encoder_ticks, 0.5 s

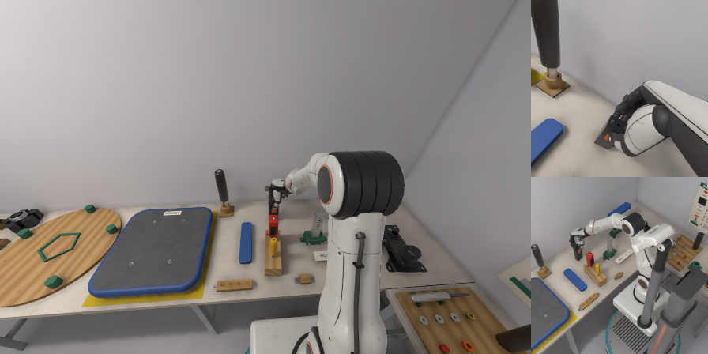R joints 2 22 112 48 17 -55, 676 63 876, -2 17 -99, 100 9 0, 26, tips 21 43 176, 33 91 178, 9 91 177, -14 57 85, -30 58 76. Torso joints 486. Base. Camera 28 151 1565, 78 -5 -62, -7 -100 0
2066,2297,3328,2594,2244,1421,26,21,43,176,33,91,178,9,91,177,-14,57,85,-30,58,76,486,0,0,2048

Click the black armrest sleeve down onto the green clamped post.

2103,2204,3321,2404,2353,1542,12,23,64,170,32,80,175,9,81,174,-14,59,80,-30,59,72,486,0,0,2048
